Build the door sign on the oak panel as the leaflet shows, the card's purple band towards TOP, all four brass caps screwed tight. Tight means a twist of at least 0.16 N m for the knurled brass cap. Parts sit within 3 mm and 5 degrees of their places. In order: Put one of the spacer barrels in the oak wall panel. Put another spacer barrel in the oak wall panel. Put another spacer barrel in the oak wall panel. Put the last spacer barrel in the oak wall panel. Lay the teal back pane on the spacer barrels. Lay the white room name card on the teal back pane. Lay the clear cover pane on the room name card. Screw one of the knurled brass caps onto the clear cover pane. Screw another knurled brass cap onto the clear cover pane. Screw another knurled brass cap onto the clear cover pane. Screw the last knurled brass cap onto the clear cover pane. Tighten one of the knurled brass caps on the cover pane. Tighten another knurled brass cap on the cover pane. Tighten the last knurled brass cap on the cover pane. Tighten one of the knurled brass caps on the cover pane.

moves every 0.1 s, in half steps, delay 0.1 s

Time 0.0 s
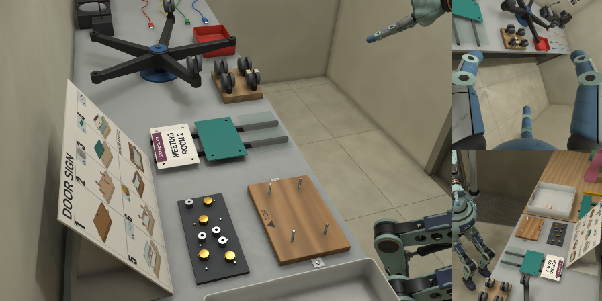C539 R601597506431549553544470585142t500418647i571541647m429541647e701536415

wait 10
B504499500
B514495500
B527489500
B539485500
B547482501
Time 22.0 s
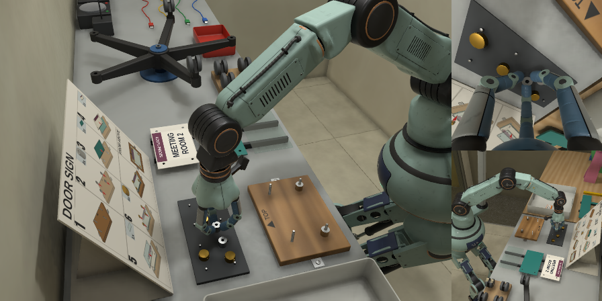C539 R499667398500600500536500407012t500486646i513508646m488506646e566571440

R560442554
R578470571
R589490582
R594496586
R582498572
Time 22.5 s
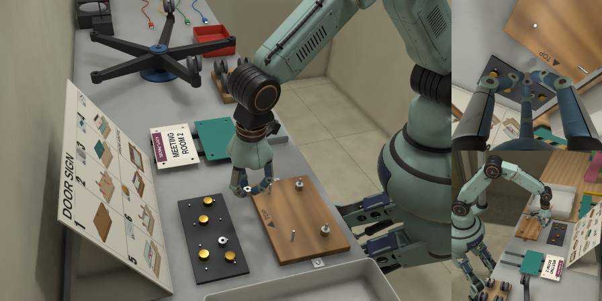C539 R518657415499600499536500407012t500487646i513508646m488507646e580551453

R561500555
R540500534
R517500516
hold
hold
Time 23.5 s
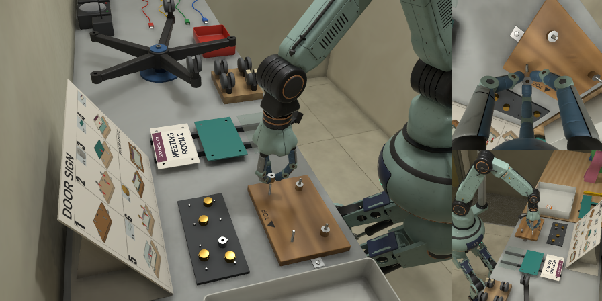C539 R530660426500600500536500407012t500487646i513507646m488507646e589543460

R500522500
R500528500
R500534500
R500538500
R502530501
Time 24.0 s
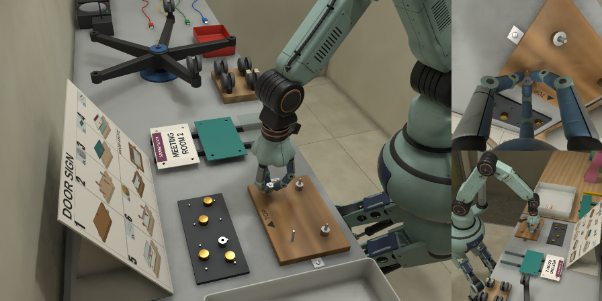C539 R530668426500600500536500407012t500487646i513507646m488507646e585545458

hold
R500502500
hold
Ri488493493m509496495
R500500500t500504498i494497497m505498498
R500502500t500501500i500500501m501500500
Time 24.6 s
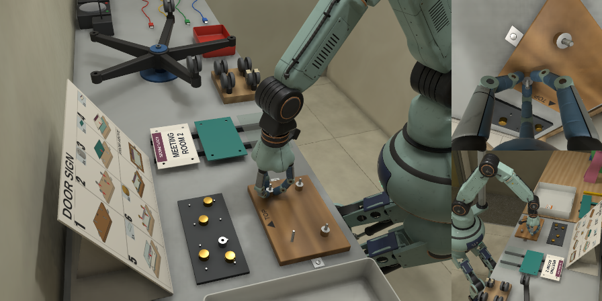C539 R530671426500600500536500407012t500487646i513507646m488507646e583547458

Rt500498500i502501500m498501500
R500500500t500496500i504502500m497502500
R500484500t500496500m496502500
R500456500t500497500
R486444481t500497500
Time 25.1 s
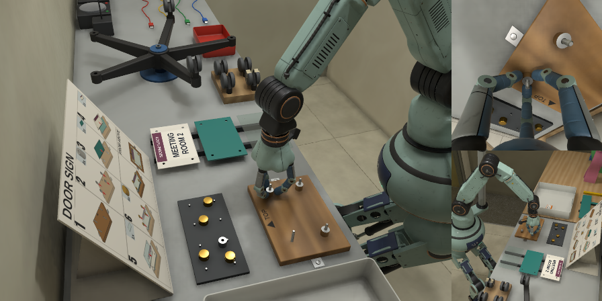C539 R530670426500600500536500407020t500483646i517509646m485509646e584546458

R459450448500502500500i501501500m498501500
R434470420501504498500t500498500
R426496405501506498500
R423512401500506500500
R425520402499506502500
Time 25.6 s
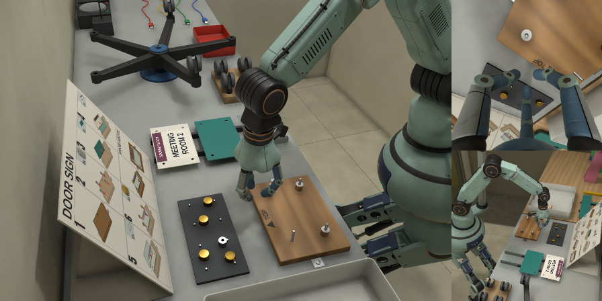C539 R518660411501600500534500406025t500479646i518510646m482510646e579552451

R432522414499506502500
R448520434499504502500
R467512460
R487504484
hold
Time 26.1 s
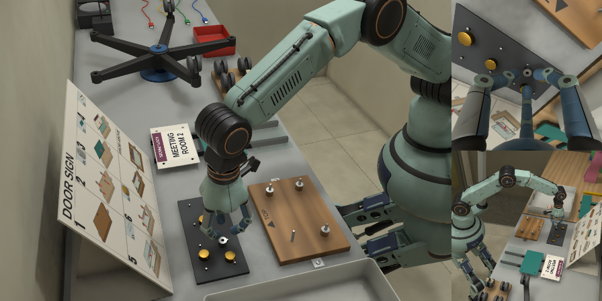C539 R502664391501600501530500405026t500479646i518510646m482510646e568570437

hold
hold
R500520500
R500538500
R498542499
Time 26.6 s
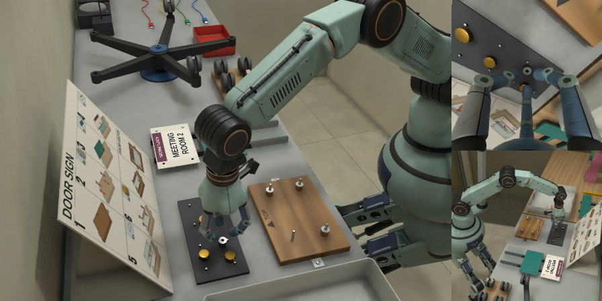C539 R502666391500600500530500405026t500479646i518510646m482510646e568570437

R500536500
R500522500
R500508500
hold
hold
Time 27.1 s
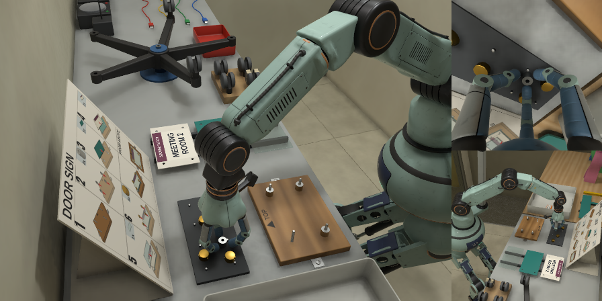C539 R502673391500600500530500405026t500479646i518510646m482510646e566574436

Rt500504500i496498500m503498500
hold
Rt500504500i496498500
Rt500504500i496498500m503498500
Rt500504500i496498500m503498500
Rt500501500i499499500m501499500
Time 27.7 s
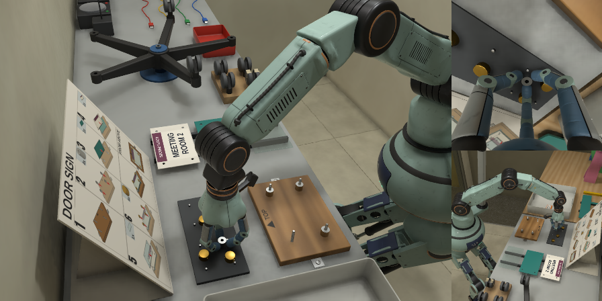C539 R502673391500600500530500405017t500484646i514508647m485508646e566574436

Rt500502498i496497497m503498498
Rt500505497i492495495m507496496
R500496500t500506497i492495495m508496496
R500474500
R504450500m508496496
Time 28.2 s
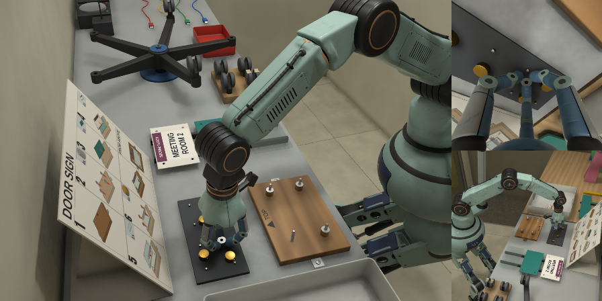C539 R502673391500600500530500405013t500486646i512507646m487507646e566573436

R523432501i493497497
R549428502
R582452502t500506497i492496496
R604482501m509495495
R615496501t500507497i490495495m510494495
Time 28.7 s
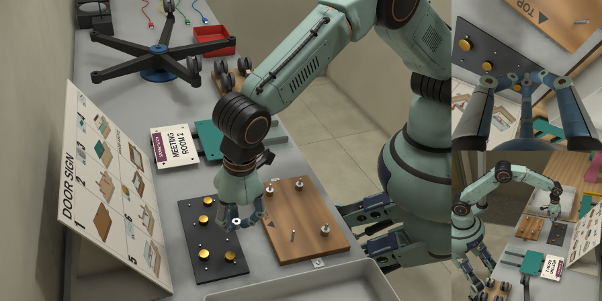C539 R512658391499600500530500405013t500486646i512507646m487507646e575560440

R610498504
R588498503t500507497
R560500502
R530502500
hold
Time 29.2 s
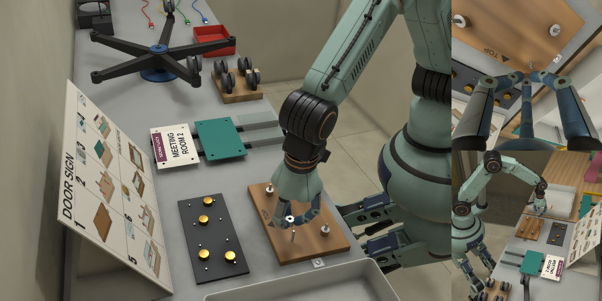C539 R538657392499600500530500405012t500486645i512507646m487507646e588547445

R500500500
hold
R500502500
R501514498
R503526499
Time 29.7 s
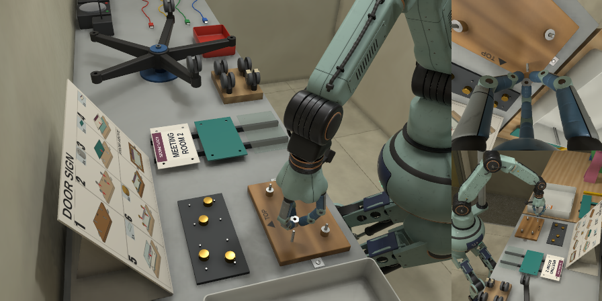C539 R539657391500600500530500405012t500486645i512507646m487507646e588547445

R502528501
R500522500
R500524500
R502530501
R500536500
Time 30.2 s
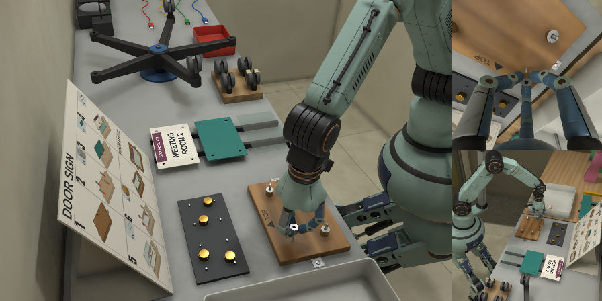C539 R539664391500600500530500405012t500486645i512507646m487507646e586549443

R500534500m511494494
R500522500
hold
R500500500
Rt500504498i494498497m507496496
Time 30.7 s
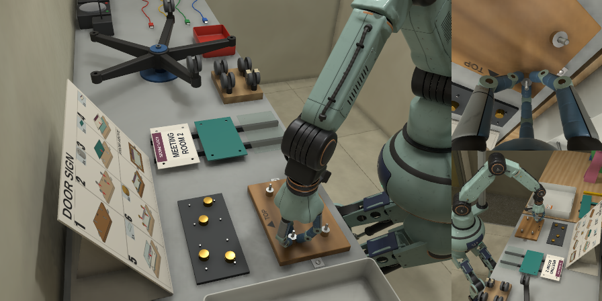C539 R539671391500600500530500405012t500486645i512507646m487507646e584552440

Ri496499498m505497497
R500502500t500501499i498499499m502499499
Rt500499500i501500500m499500500
Rt500497500i502501500m498501500
R500494500t500495500i504502500m496502500
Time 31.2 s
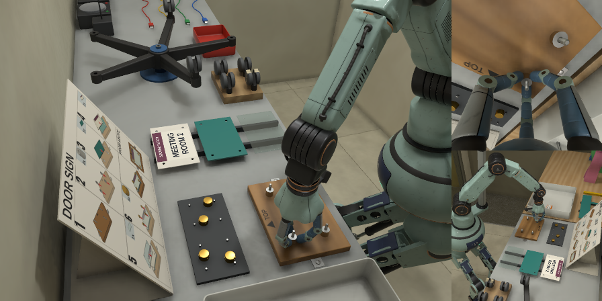C539 R539671391500600500530500405015t500485646i513507646m486508646e584552440

R500468500t500483500i516509500m485509500
R497442507t500474501i525514501m476514501
R481440544500502500500t500469502i531518501m469518501
R464456583t500463500i533520500m467519500
R454478607t500469500i529517499m472517499
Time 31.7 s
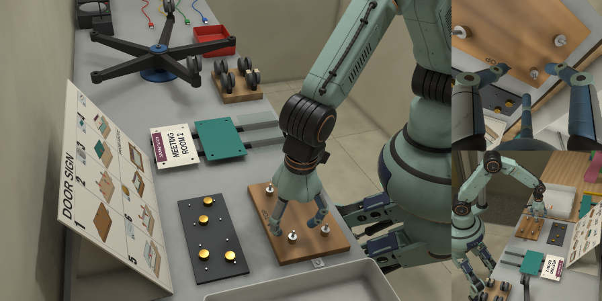C539 R537660398500600500529500404079t500453647i541523648m458524647e587548446

R449492618i519511499m482511499
R448500621502502501500t500490499
R447502623t500494500
R449504619502502501500t500496500
R448506621t500499500
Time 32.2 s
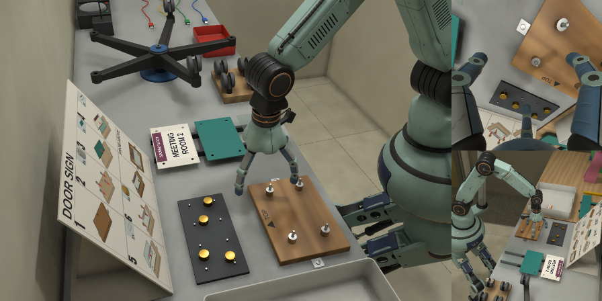C539 R522659430500600499528500404135t500424647i565537647m435538647e586544460

R449508619t500501500
R449510619502502501500
R449512619
R446516620502502501500
R446516620
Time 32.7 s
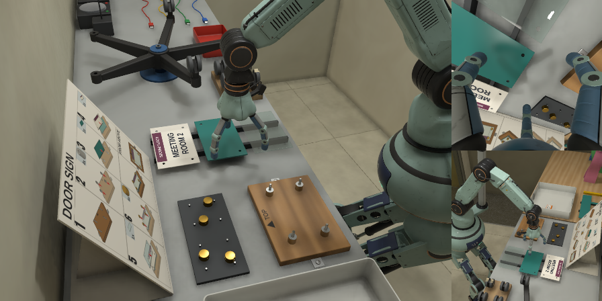C539 R508661464500600500527500404135t500424647i565537647m435538647e580548471

R450516616502502501500
R460512592
R472510566
R484504532
R495502511
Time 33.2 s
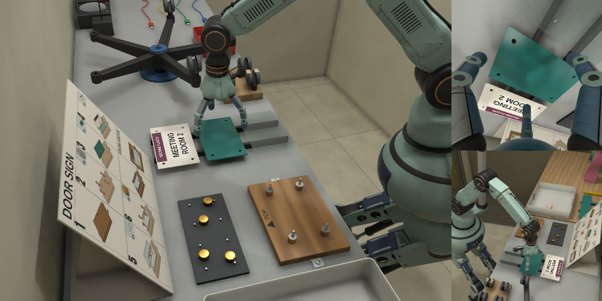C539 R498664488500600500526500403135t500424647i565537647m435538647e572555481

hold
R501500498500502500500
hold
R500502500
R500516500
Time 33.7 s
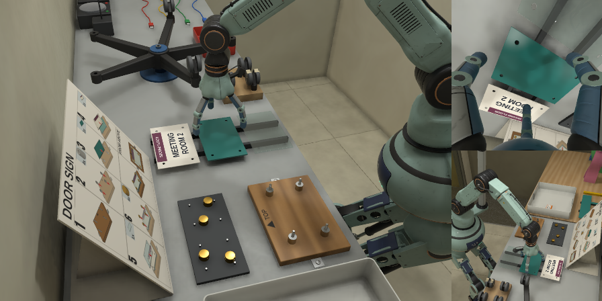C539 R497664489500600500525500403135t500424647i565537647m435538647e571556481

R498528499
R498532499
R499528497500498500500
R501524498
R500522500
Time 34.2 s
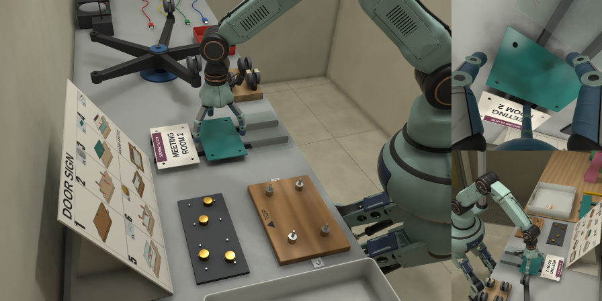C539 R497671488500600500526500403135t500424647i565537647m435538647e568559482

hold
hold
R500500500
hold
R500500500t500505500i496498500m504497500
hold
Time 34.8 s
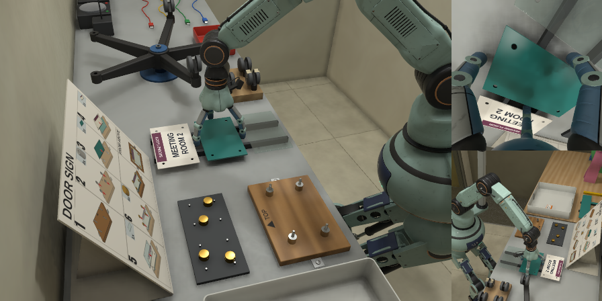C539 R497674489500600500526500403134t500424647i565537647m435538647e567560482

Ri496498500m504498500
Rt500502500i501500500m500501500
Rt500502500i501500500
Rt500499500i496498501m504498501
Rt500503501i490495502m510494502
Rt500504501i489494502m511494502
hold
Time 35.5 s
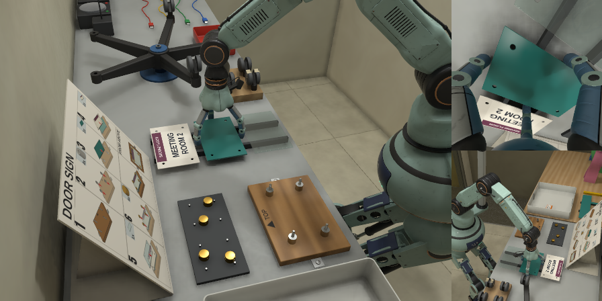C539 R497674489500600500526500403124t500430647i561535647m439534647e567560482

hold
R500496500
R500472500i490497501
R502446494
R519436471
R535442443
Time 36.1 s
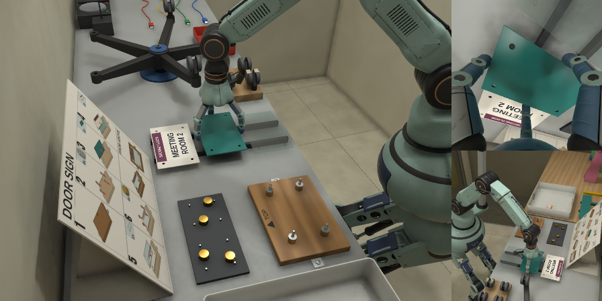C539 R497668488500600500526500403122t500432648i561533647m439533647e570557481

R551462417
R562486401
R567500396
R567502396
R567502396m510497501
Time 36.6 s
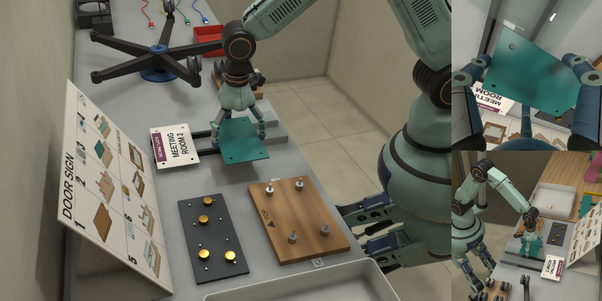C539 R512660466499600500526501403122t500432648i561533647m439533647e582546473

R566502393
R564502397
R567502396
R564502397
R562504401
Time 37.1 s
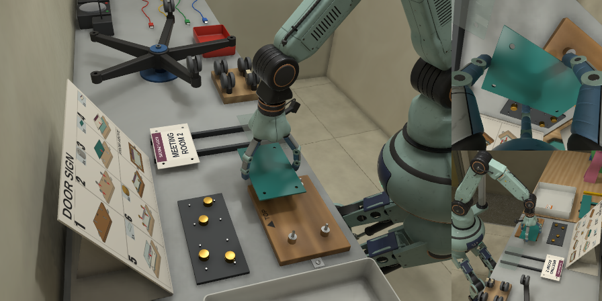C539 R530660437499600501526501403122t500432648i561533647m439533647e590541464

R549504421
R534504445
R516502472
hold
R500500500m510498501
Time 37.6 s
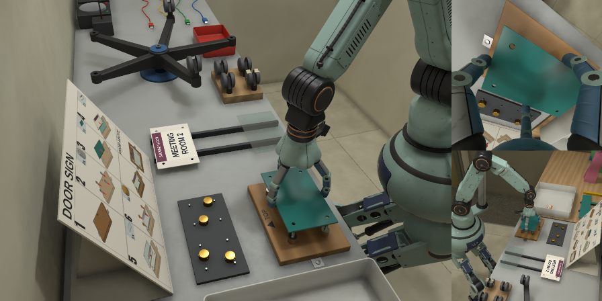C539 R541661418500600500526500403122t500432648i561533647m439533647e593541458

R500500500498500499500
hold
R500500500i490498502
R501510498
R503520497502500501500
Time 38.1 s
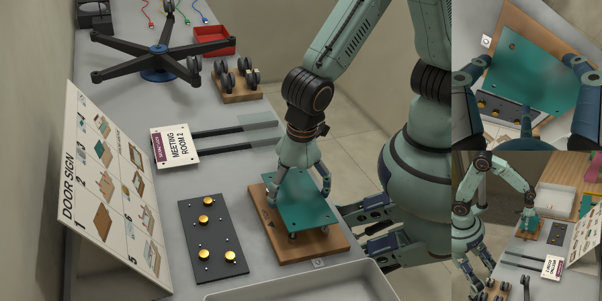C539 R541661418500600499526499403122t500432648i561534647m439534647e593541458

R503520497
R503514499i489497501
R500514500
R500516500
R500518500
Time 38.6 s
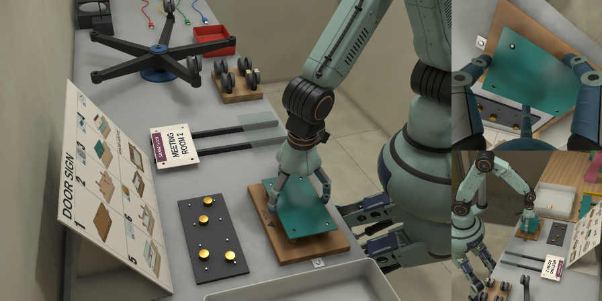C539 R542666418500600500526500403122t500432648i561534647m439534647e590542456

R500518500
R500512500
hold
R500500500
Ri490498502
Rt500502500i492498501m508498501
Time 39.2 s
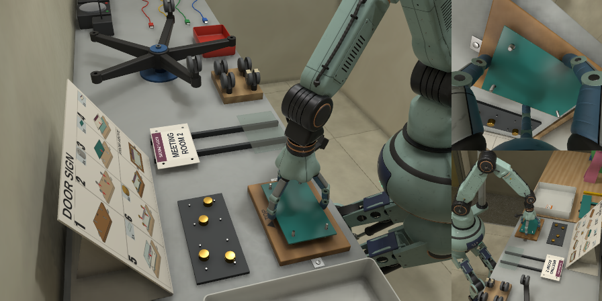C539 R542670418500600500526500403122t500432648i561534647m439534647e589544455

R500502500t500501500i497499500m503499500
Rt500499500i501500500m499501500
Rt500497500i503501500m497502500
R500494500t500495500i504502500m496502500
R499472502
R492452508t500497500i501502500m499501500
R461456531m500501500
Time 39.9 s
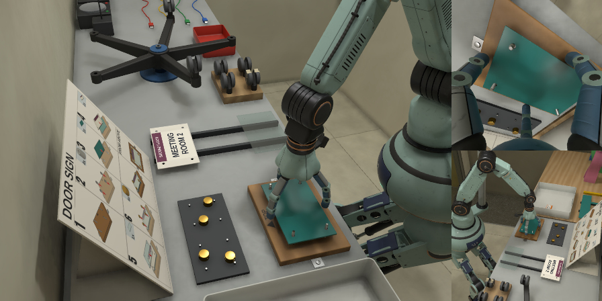C539 R542667418500600500526500403132t500427647i565536646m435536646e590543456

R427472558t500499499
R410490572m500501500
R408498576
R408500576
R406502577
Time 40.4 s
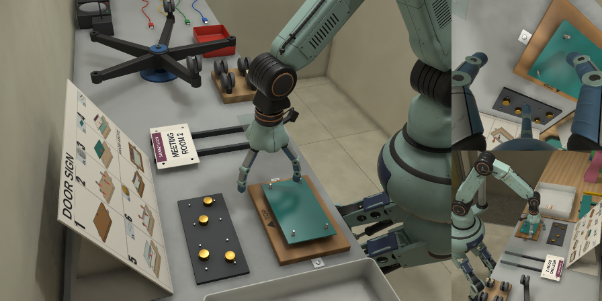C539 R524660433500600500526500403134t500425646i565537646m435537646e586544462

R406504577
R405506579
R406508577
R406508577
R407510575
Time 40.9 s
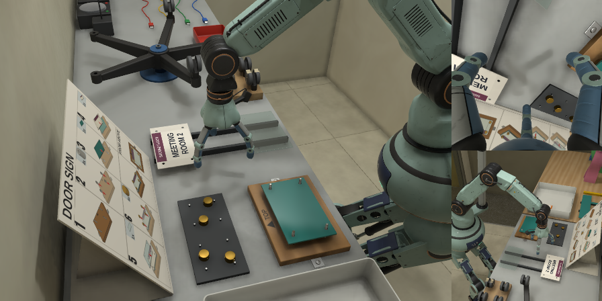C539 R498661454500600500526500403134t500425646i565537646m435537646e571555468

R406510577500502500500
R407512575
R412512573
R430510557501500503500
R451506538
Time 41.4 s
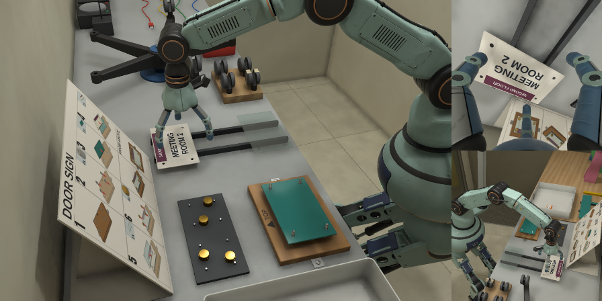C539 R473664475501600500525499403134t500425646i565537646m435537646e555577475

R474502519
hold
hold
hold
hold
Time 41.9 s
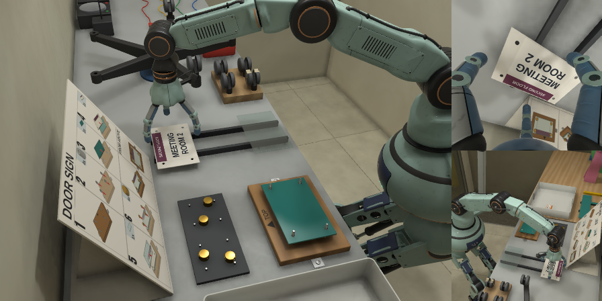C539 R466665481500600500525500403134t500425646i565537646m435537646e551585478

R498522499
R498542499
R498544499
R500534500
R501518498
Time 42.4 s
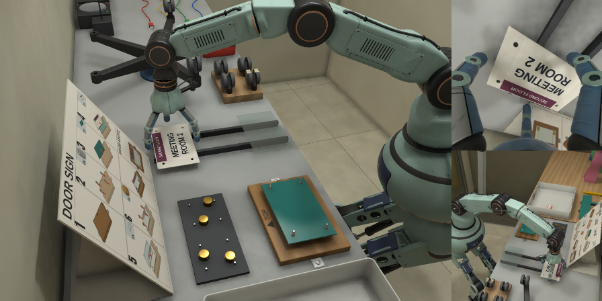C539 R466671480500600500525500403134t500425646i565537646m435537646e550588477

hold
R500500500
hold
Rt500505500i495498500m505497500
hold
Rt500504500i495498500
